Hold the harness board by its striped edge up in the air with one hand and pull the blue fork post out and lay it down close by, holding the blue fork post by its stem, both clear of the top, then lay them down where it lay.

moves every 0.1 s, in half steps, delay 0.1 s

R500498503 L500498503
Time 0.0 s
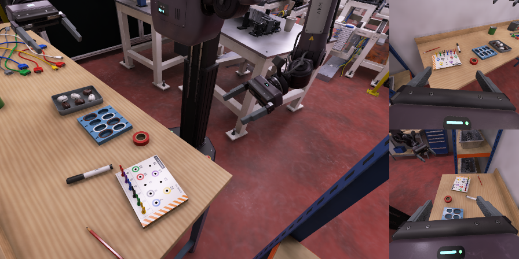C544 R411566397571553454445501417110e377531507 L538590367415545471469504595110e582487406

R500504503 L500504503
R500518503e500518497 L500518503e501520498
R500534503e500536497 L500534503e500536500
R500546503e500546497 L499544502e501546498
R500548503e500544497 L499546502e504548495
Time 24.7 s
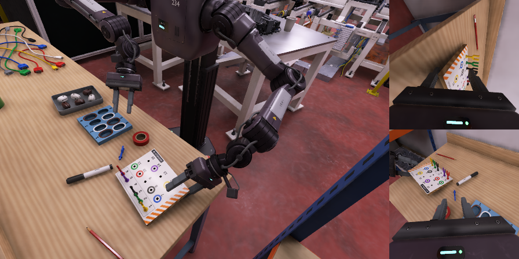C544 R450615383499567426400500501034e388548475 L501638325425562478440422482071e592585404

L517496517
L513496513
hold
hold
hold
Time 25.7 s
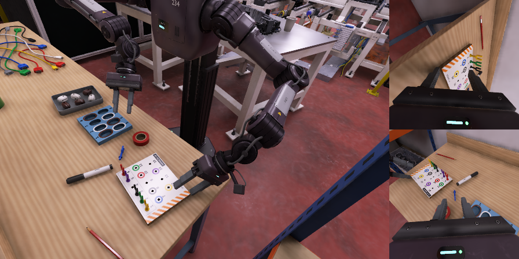C544 R450615383499567426400500501034e388548475 L507638326431569479433428481071e594581404

L516500500502500494500
hold
L503498503
hold
hold
L506488508
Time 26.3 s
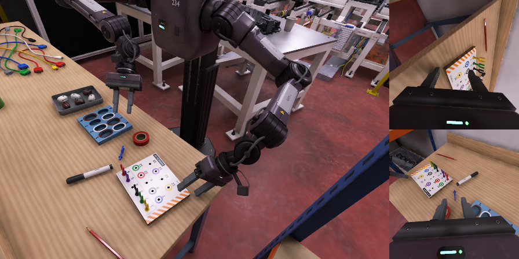C544 R450615383499567426400500501034e388548475 L509638325433571480432430480071e594580403

L516478516
L522464526
L526450532
L526438537
L526428540
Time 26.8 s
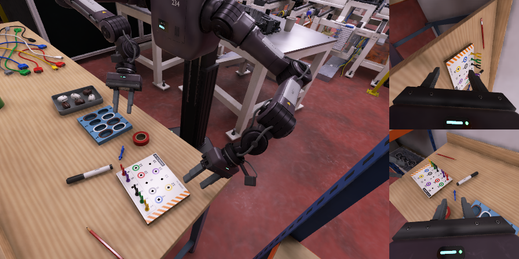C544 R450615383499567426400500501034e388548475 L514629331433571480432430480071e598581411

L526426540e515494526
L523428538e517482520
L519442534e516476516
L512458526e512476510
L506476515e507484501
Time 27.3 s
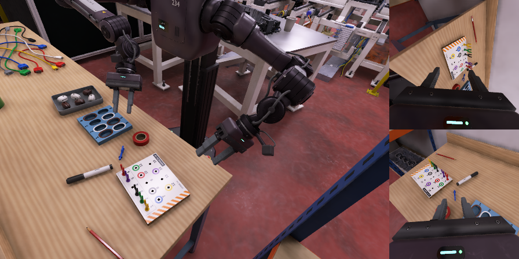C544 R450615383499567426400500501034e388548475 L521613339433571480432430480071e602579417

hold
hold
hold
hold
hold
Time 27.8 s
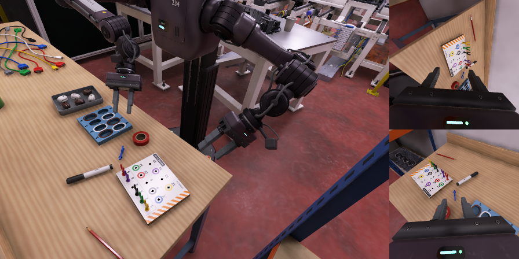C544 R450615383499567426400500501034e388548475 L521610341433571480432430480071e603577418

hold
hold
hold
hold
hold
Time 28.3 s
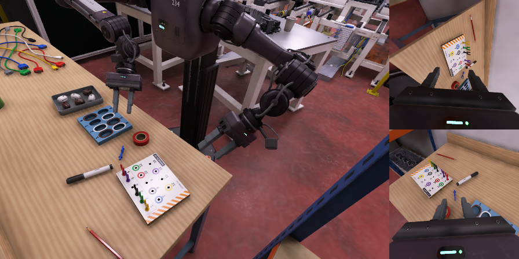C544 R450615383499567426400500501034e388548475 L521610341433571480432430480071e603577418

hold
hold
hold
hold
hold
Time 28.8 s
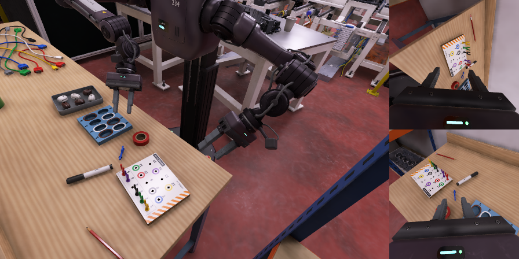C544 R450615383499567426400500501034e388548475 L521610341433571480432430480071e603577418

done
